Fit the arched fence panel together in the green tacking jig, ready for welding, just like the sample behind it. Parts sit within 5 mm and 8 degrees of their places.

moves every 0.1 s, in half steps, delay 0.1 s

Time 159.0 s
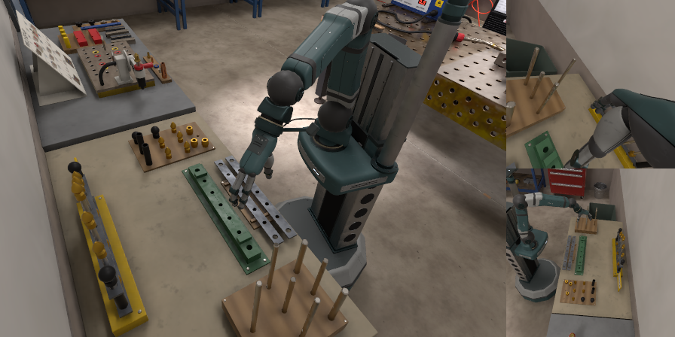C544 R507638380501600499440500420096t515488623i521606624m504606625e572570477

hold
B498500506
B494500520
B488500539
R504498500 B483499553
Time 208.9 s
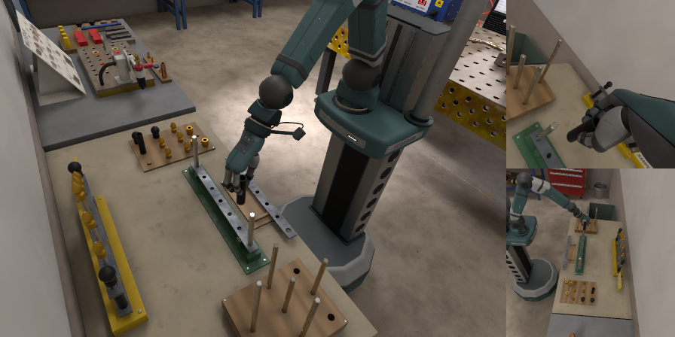C544 R503643383500600500434500425015t515530624i524561625m507561625e567538460

R524500477
hold
hold
R501498498500500500500
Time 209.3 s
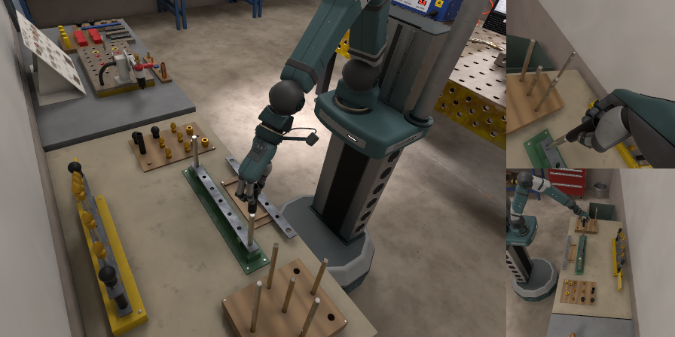C544 R506643380500600500436500423015t515530624i524561625m507561625e568538459

R501500498
R501504498
R501510498
R501512498498502499500
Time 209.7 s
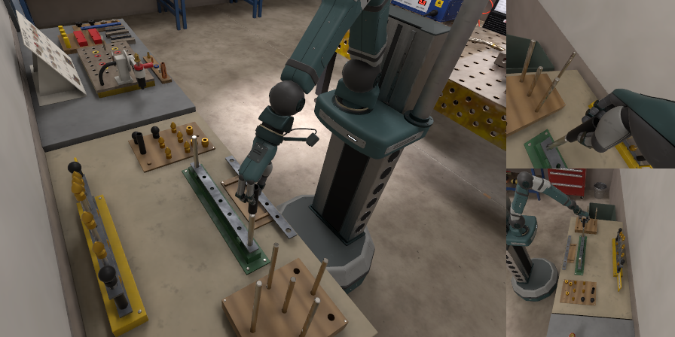C544 R506644380500600500436500423015t515530624i524561625m507561625e567539459

R500512500
R500510500
R500510500
R500508500
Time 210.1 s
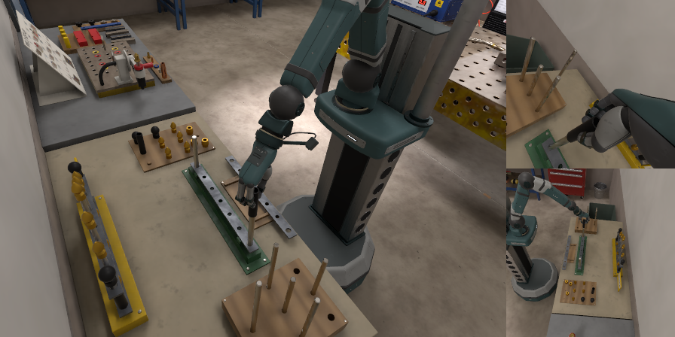C544 R507646380500600499435500424015t515530624i524561625m507561625e566539458

R500508500
R500508500
R500508500
hold
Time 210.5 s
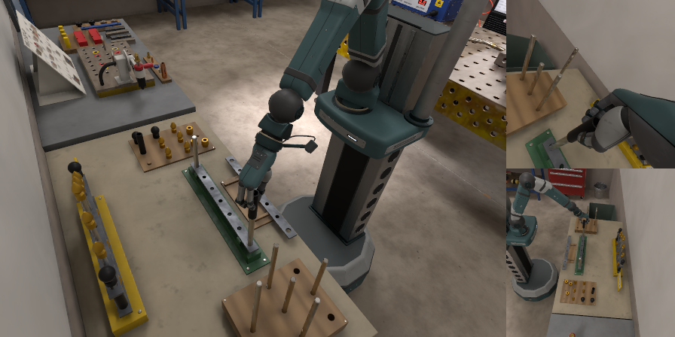C544 R506648380500600499435500424015t515530624i524561625m507561625e565540457

hold
Rt500510497i499495498m499494497
hold
R500502500
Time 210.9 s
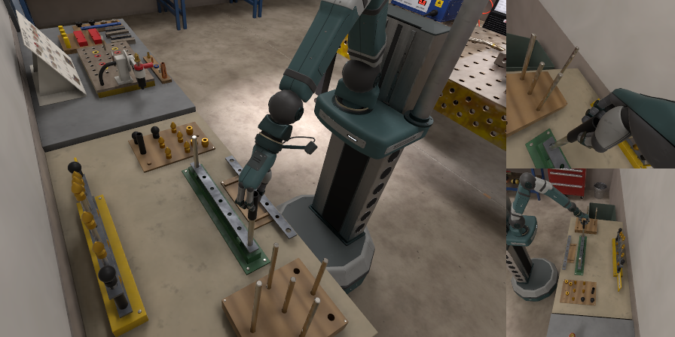C544 R507649380500600499435500424015t515530624i524560625m506560625e565540457

R499516502
R499536502
R500560500
R500576500
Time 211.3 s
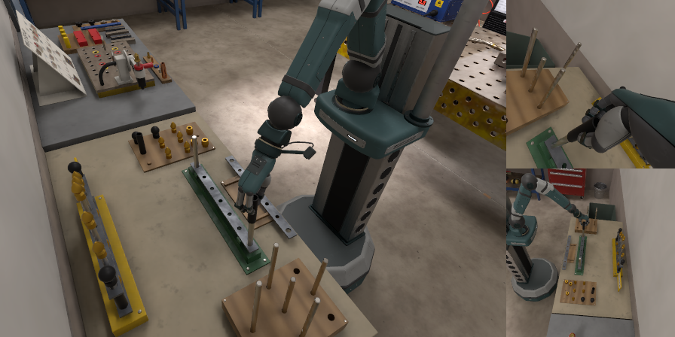C544 R507658380501600499435500424015t515530624i524560625m506560624e563543453

R500584500
R500582500
R500572500
R500560500
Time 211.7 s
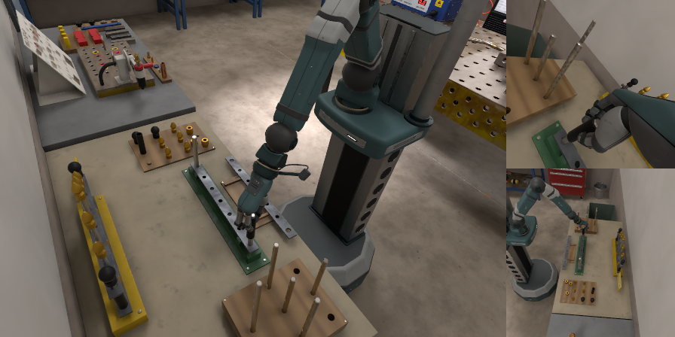C544 R506675380501600500435500424015t515530624i524560625m506560624e556550445

R500540500
R501520503
R501506503
hold
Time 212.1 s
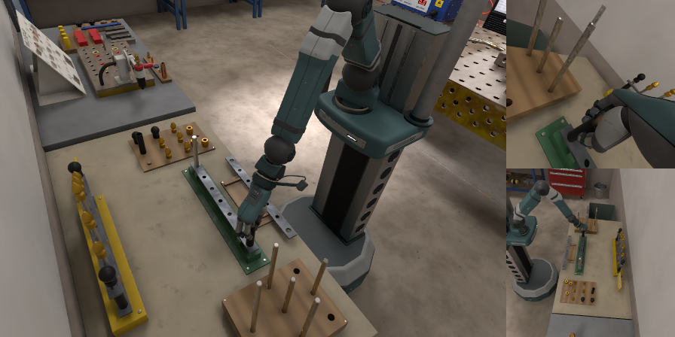C544 R507679380500600499435500424015t515530624i524560625m506560624e553553442

hold
R500500500t500505499i499498500m500497499
Rt500499500i500499500m500499500
Rt500498500i500502500m500502500
Rt500496500i500504500m500504500
Rt500490500i500512500m500512500
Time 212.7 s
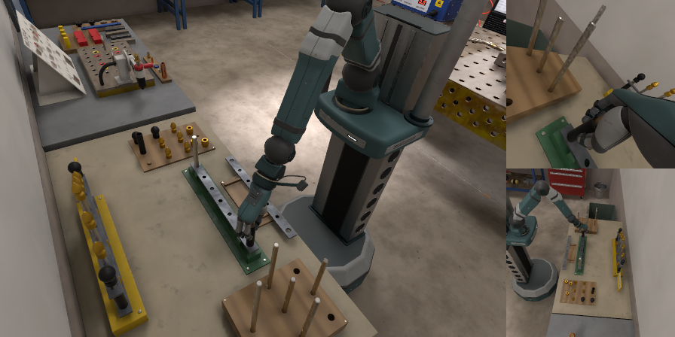C544 R507679380500600499435500424018t515528624i524561625m506561625e553553442

R500500500t500490500i500513500m500515500
Rm500511500
Rt500497500
hold
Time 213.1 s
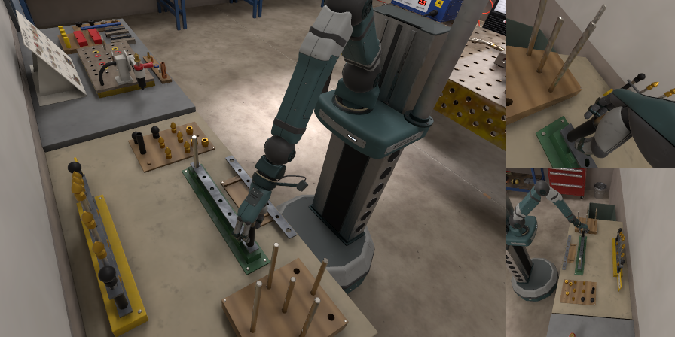C544 R507679380500600499435500424042t515518624i524575625m506576625e553553442

hold
R500488500
R500466500
R495438504
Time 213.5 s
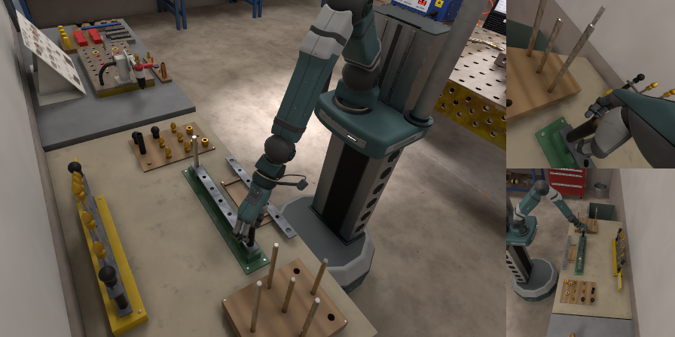C544 R506676380500600499435500424042t515518624i524575625m506576625e554552444

R489416512500502500500
R474414527500508500500
R457430545500514500500
R441454561501518498500
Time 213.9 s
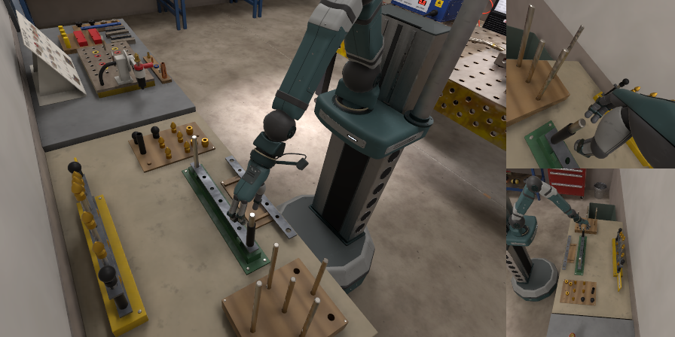C544 R501660385500600499431499427042t515518624i524575625m506576625e560543454

R427476574503520499500
R422492580502522501500
R420500584500524500500
R419506585500524500500
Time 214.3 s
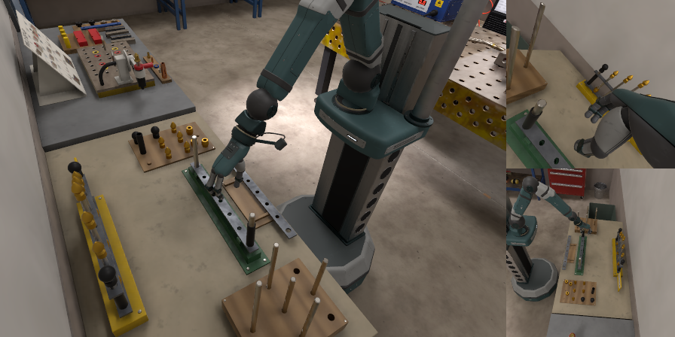C544 R486657401500600499420500440042t515518624i524575625m506576625e556542460

R416510586500524500500
R416512586502522501500
R418514587502522501500
R420516586500522500500
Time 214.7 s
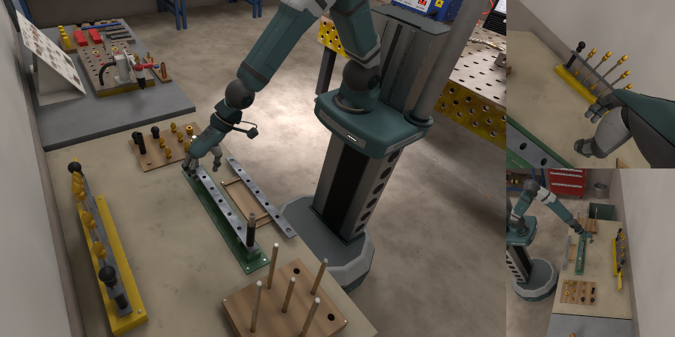C544 R468659420501600500410501456042t515518624i524575625m506576625e549545465

R419518585499522502500
R419518585501520503500
R420518586502520501500
R420520586500520500500
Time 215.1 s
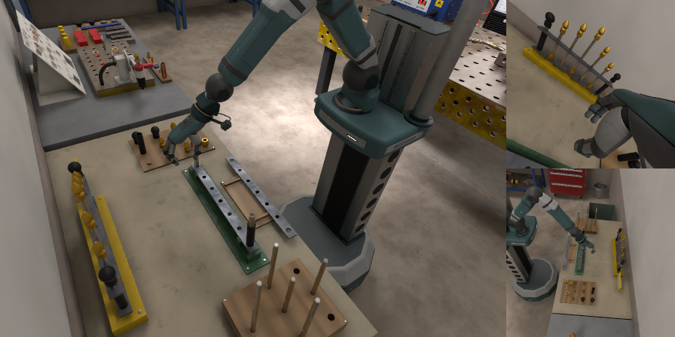C544 R453663435501600500405500468042t515518624i524575625m506576625e540550469

R420520586500520500500
R419520585501518503500
R421520584501516503500
R421520584502516501500
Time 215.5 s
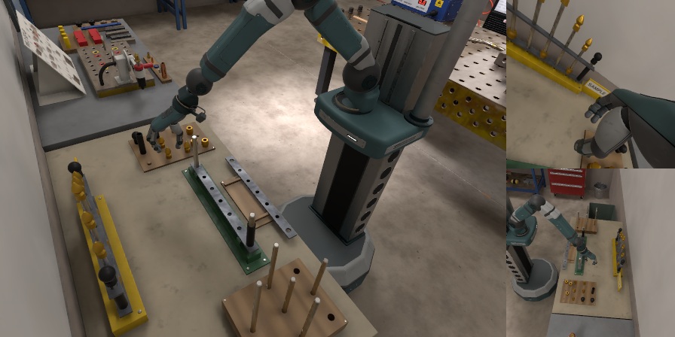C544 R436667453500600500402500481042t515518624i524575625m506576625e530557475

R421520584500516500500
R422520583499516502500
R422522583501514503500
R425524582501514503500
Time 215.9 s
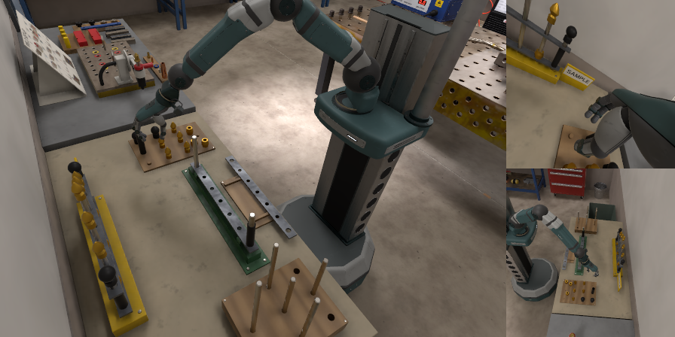C544 R420671470501600500400501493042t515518624i524575625m506576625e520568481

R426528580501512503500
R435526569502510501500
R451524551500508500500
R471516532
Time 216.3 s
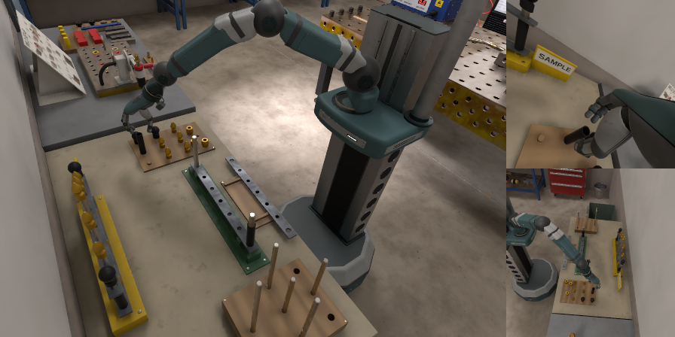C544 R407677484501600500400501501042t515518624i524575625m506576625e512581487

R490508515501502503500
hold
R500498500
hold
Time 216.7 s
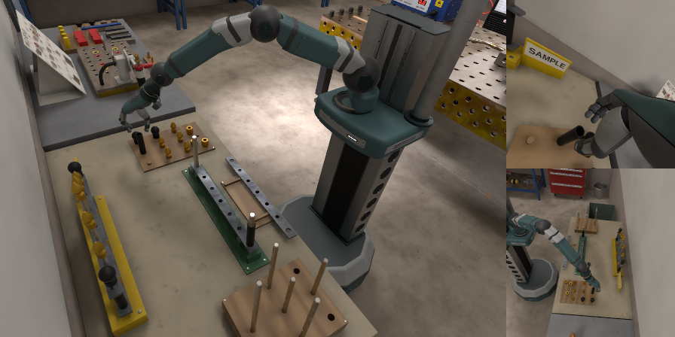C544 R405677486500600500400500502042t515518624i524575625m506576625e512583488

hold
hold
R499500497
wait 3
R500512500t501507500i500496500m501496500
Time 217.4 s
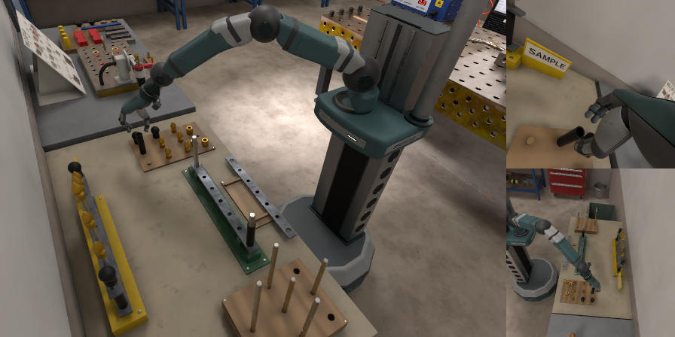C544 R405678485500600500400500502042t515518624i524575625m506576625e512583488

R500528500
R500546500i500496500m500496500
R499554502t500505500i500496500m500496500
R502550501t500504500i500496500m500496500
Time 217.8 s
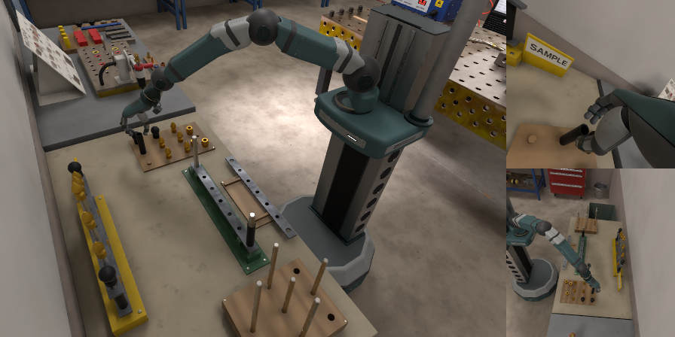C544 R405686486500600500400500502031t516525624i524571625m506571625e510588488

R502538501t500504500i500496500m500496500
R500520500t500504500i500496500m500496500
Rt500504500i500496500m500496500
Rt499504500i500496500m500496500
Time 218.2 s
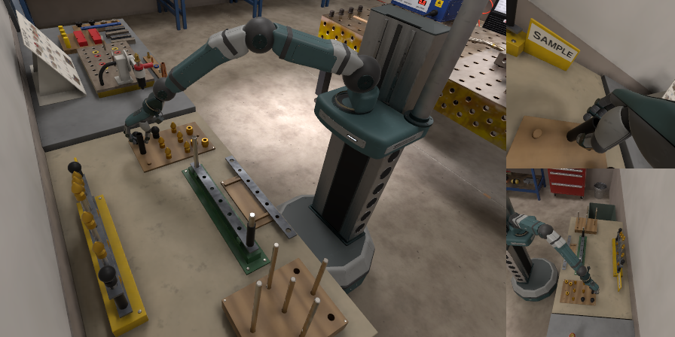C544 R405691486500600500400500502022t516529625i524566625m506567625e508591488

Rt500504500i500496500m500496500
Rt499500500i500495500m500496500
Rt500502499i500499500m500501500
Rt500507498i499499499m500499499
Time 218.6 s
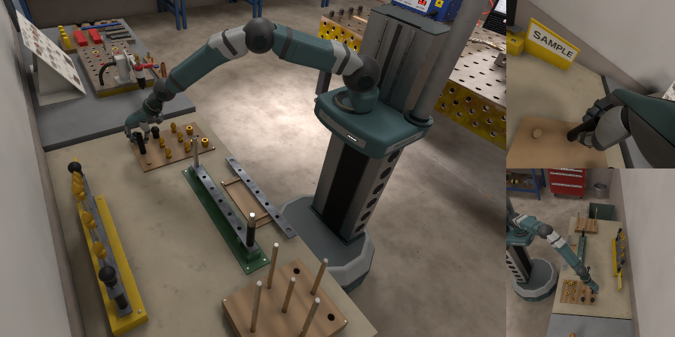C544 R405691486500600500400500502018t515530625i524562626m506563625e508591488

Rt501512497i499498499m500498499
hold
R500496500t501507498
R503478499
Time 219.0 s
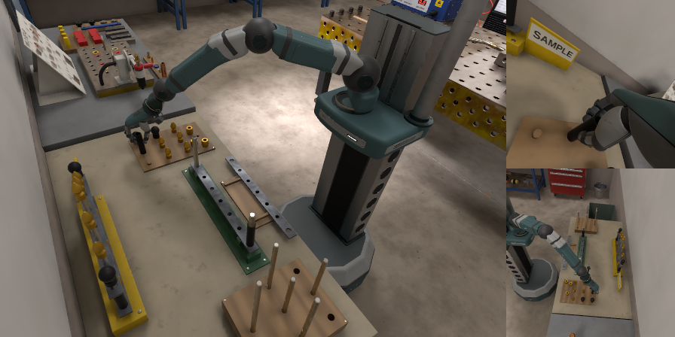C544 R405691486500600500400500502016t515533624i524564626m507565625e508591488

R505454498
R513428493i499495498m500496498
R523410488500498500500t501507498
R536406481t501508497m499495498
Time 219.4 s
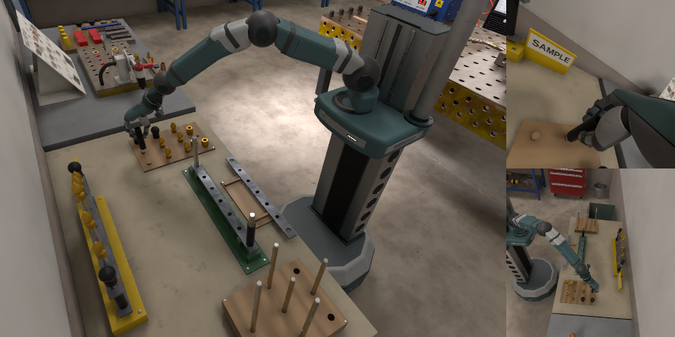C544 R407680485500600500400500501016t515532624i524563625m507564625e513580487

R548412476501496498500t501510497
R558422470501494498500
R566428463501494498500t501509498m500496499
R574436461498494499500
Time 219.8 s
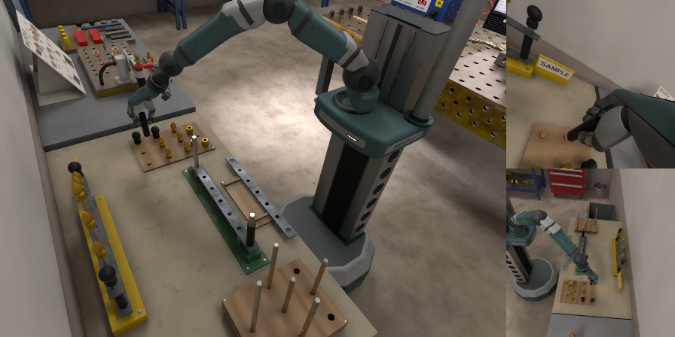C544 R419661478499600500400499497016t515533624i524563625m506564625e524562485

R577442460499494497500
R581446458501492498500
R581450456501490498500
R584454455501490498500
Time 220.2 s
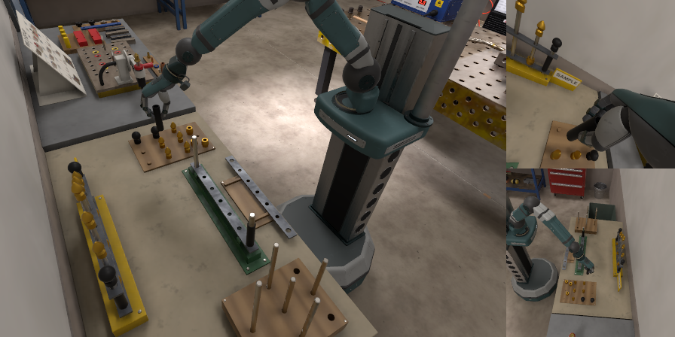C544 R434650471499600500400499493016t515533624i524563625m506564625e538548482

R585460453499490497500
R585472453499490497500
R581482456499490497500
R566494463501490498500
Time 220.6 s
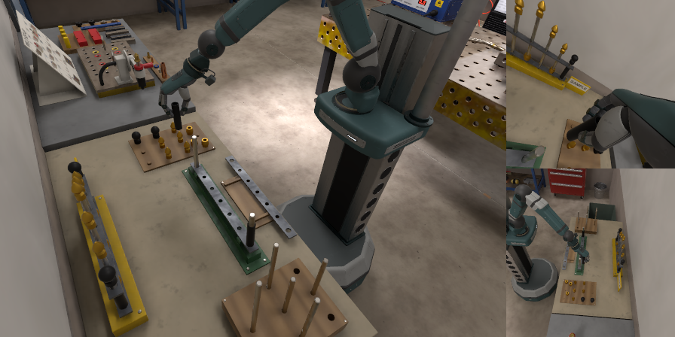C544 R454643461500600500401500484016t515533624i524563625m506564625e553540480

R547502473500492500500
R526504482
hold
R502500496499500497500
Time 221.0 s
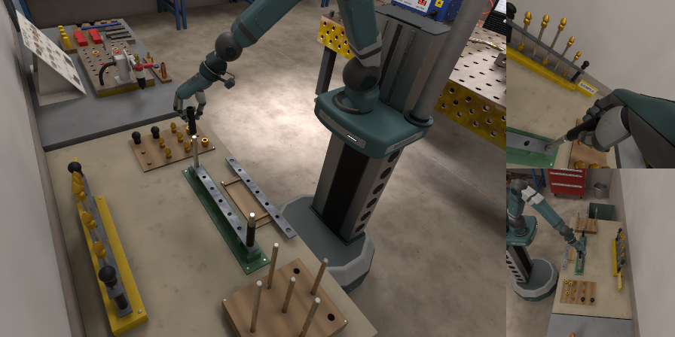C544 R460643457499600500402499481016t515533624i524563625m506564625e557538480

hold
hold
R500504500502496501500
R500510500504494502500
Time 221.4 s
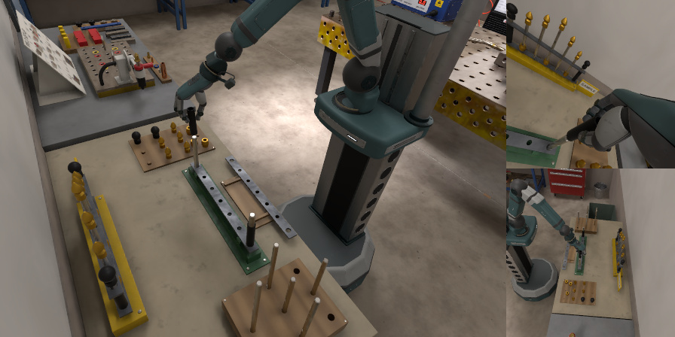C544 R460643457500600500402500481016t515533624i524563625m506564625e557538480

R501514498504494502500
R501512498504494502500
R500510500
R500508500
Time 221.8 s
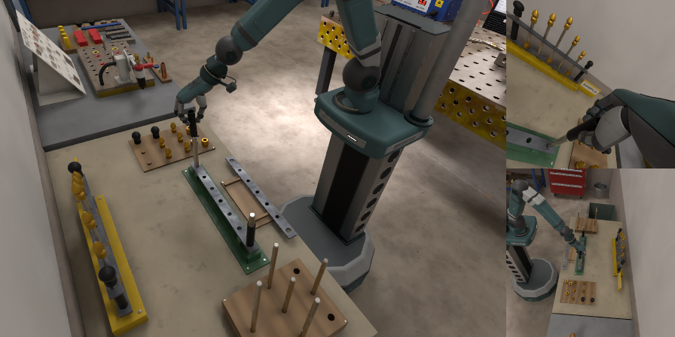C544 R460646457499600503403499477016t515533624i524563625m506564625e555539479

R500508500
R500508500
R500508500
R502508501
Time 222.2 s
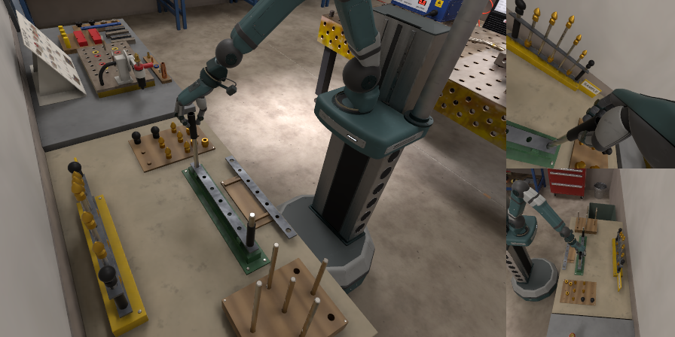C544 R460648457499600503403499476016t515533624i524563625m506564625e554539479

R502506501
R500502500
hold
hold
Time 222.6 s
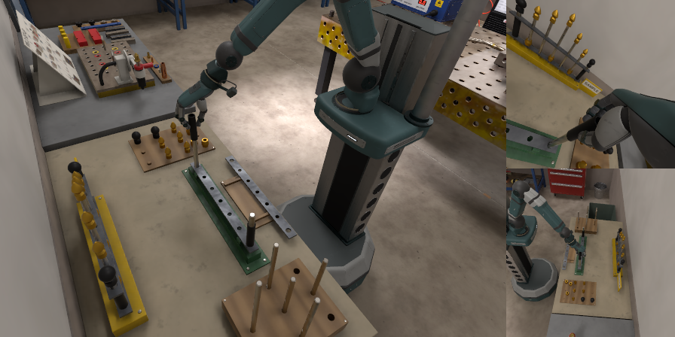C544 R460649457499600503403499477016t515533624i524563625m506564625e554539479

R500516500
R500536500
R500560500
R500576500
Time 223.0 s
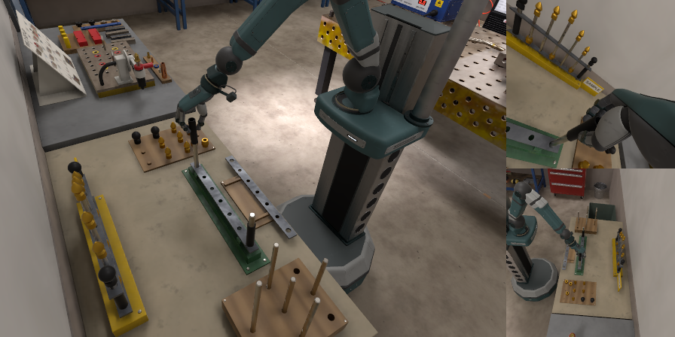C544 R460656457499600503403500476016t515533624i524563625m506564625e549542478

R500584500
R502584501
R502574501
R502560501
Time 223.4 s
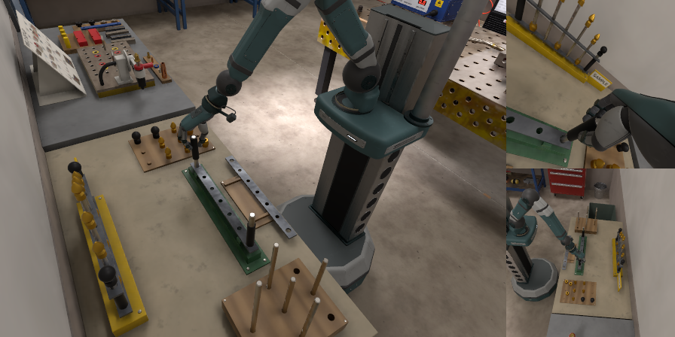C544 R460674457499600503403500477016t515532624i524563625m506563625e538549476

R500538500
R500520500
R500508500
hold
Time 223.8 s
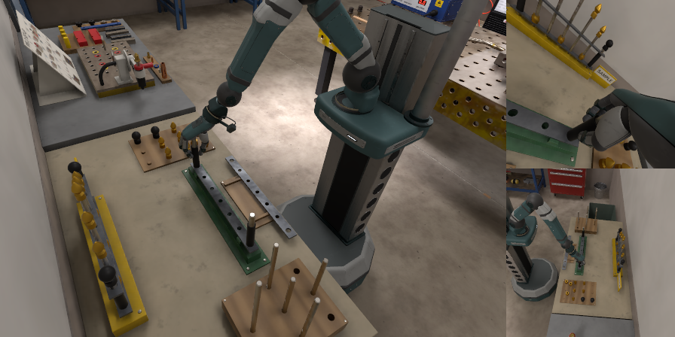C544 R460679457499600503403499477016t515532624i524563625m506563625e534552475

Rt500509498m500495498
hold
Rt500507498i500497499m500496498
Rt500502499i500499500m500499500
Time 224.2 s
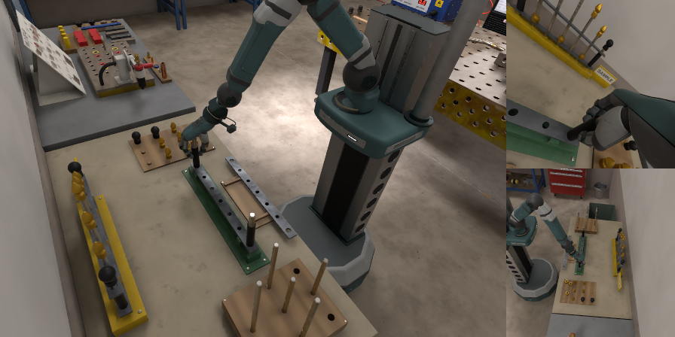C544 R460679457499600503403499477016t514532624i524563625m506563625e534552475

Rt501499500i500501500m500501500
Rt501497500i500504500m500504500
Rt501496500i500506500m500506500
Rt500485499i500513500m500513500
Rt500488500i500509501m500510501
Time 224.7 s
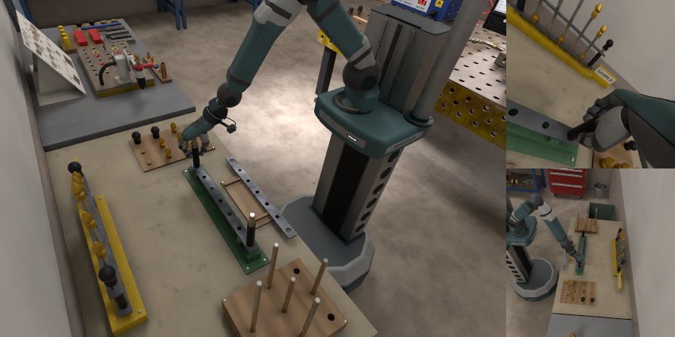C544 R460679457499600503403499477029t515526624i524570625m506570625e534552475

Rm500506500
hold
Ri500501500
R499498502
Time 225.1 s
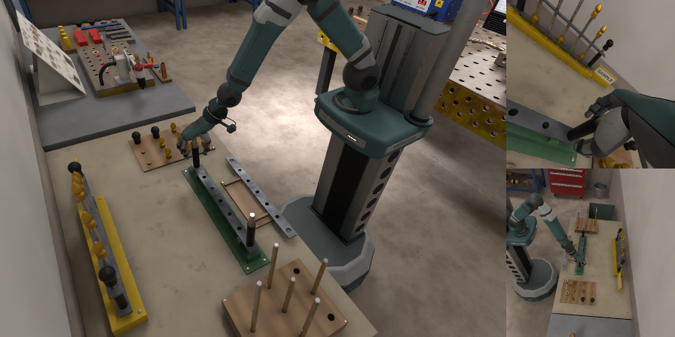C544 R460679457499600503403499477044t515517624i524576626m506576625e534552475

R499484502497504501500
R499466502493510501500
R501444503488516500500
R502428505486520501500
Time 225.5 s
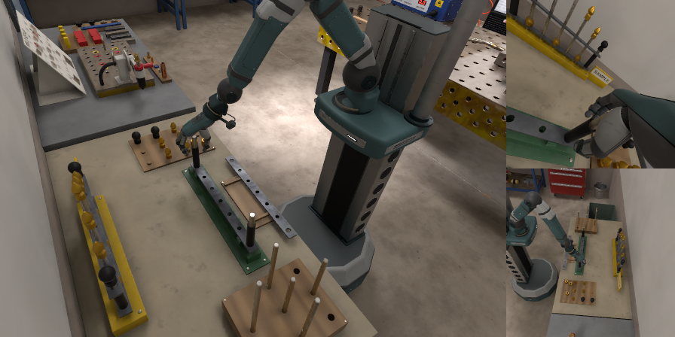C544 R460673457498600498401498483044t515517624i524577626m506576625e539549476

R501428514486522501500
R502440526486524501500
R501468544487526499500
R502492558487528499500
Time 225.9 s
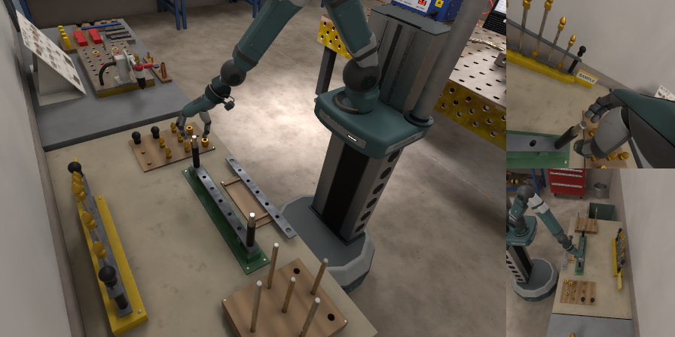C544 R461660464496599487400496504044t515517624i524577626m506576625e547543480

R503518565486532501500
R503538568484534505500
R503550568484534505500
R504554566484534505500
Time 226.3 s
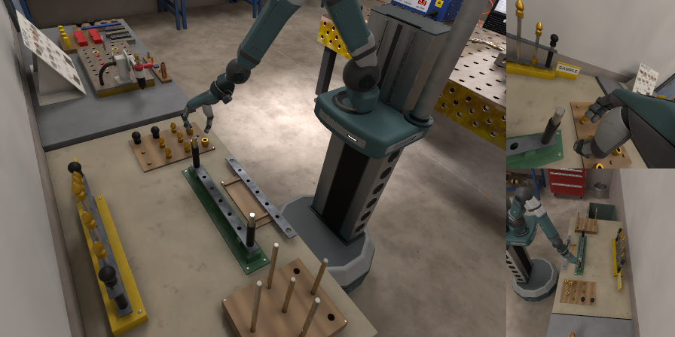C544 R461667475490597478403496525044t515517624i524577626m506576625e544545485

R505554565482534504500
R507556566482534504500
R505556565484534505500
R506558563483532506500
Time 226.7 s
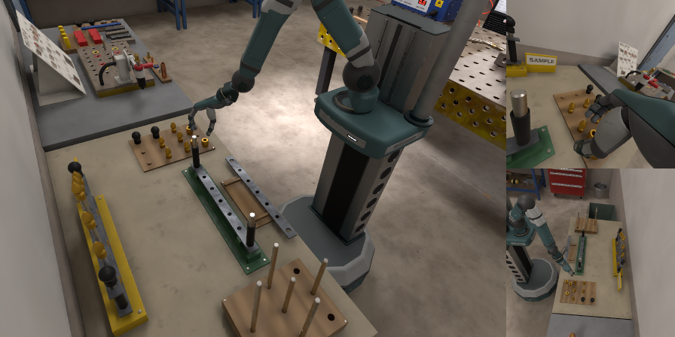C544 R462678488480593469413498549044t515517624i524577626m506576625e535551490

R506560560484532507500
R504558555484530507500
R504548543488524505500
R504536530491516504500
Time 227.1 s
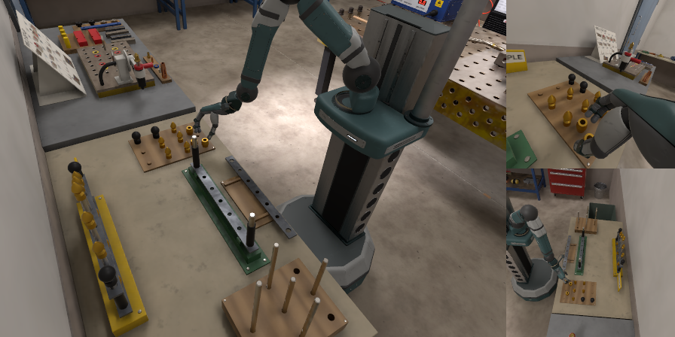C544 R462690498469588464425501566044t515517624i524577626m506576625e526561496

R503520515
hold
R500500504500500500500
hold
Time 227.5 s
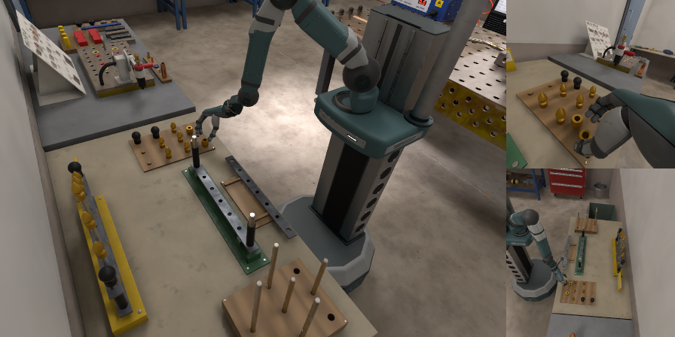C544 R463693500467587463428501569044t515517624i524577626m506576625e524563498

hold
R500500500500500500500
R502510501496504503500t500505500i500494500m500496500
R504526500493508505500
R504540500493508505500t500505500i500494500m500496500
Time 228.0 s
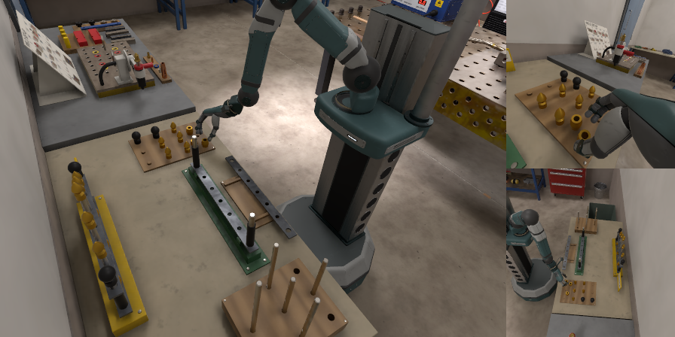C544 R463694500465586463429502571040t515519624i524574626m506574625e523565498

R502544501495506504500t500505500i500494500m500496500
R502534501t500504500i500494500m500496500
Rt500504500i500494500m500496500
Rt500505500i500494500m500496501
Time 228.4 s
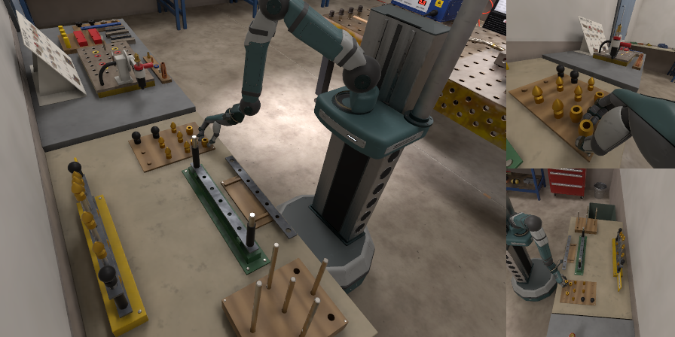C544 R463702500462584461431502573028t515524625i524567626m506569625e518572499

R500500500t500505500i500499500m500496501
Rt500500499m500495500
Rt500499499m500494499
Rt500504499i499496499m500498499
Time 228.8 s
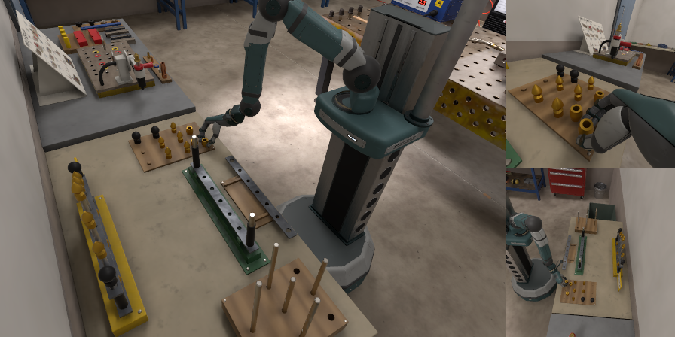C544 R463702500461584461431502573025t515526625i524565626m506565626e518572499

Rt501510499i499494499m500498499
hold
hold
hold
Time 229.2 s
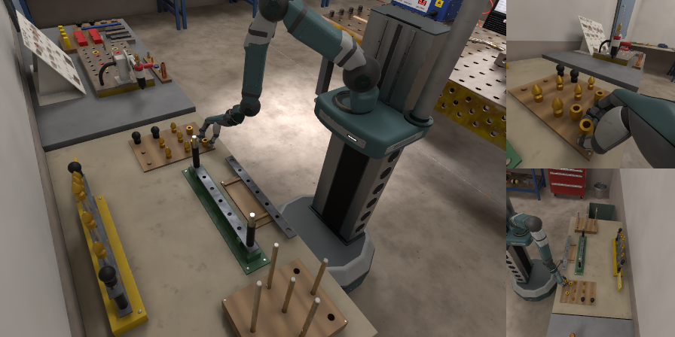C544 R463702500462584461431502573023t515527625i524564626m506565625e518572499

Rt500508498
R500488500
R500466500
R504446489500498500500
R509430471500494500500
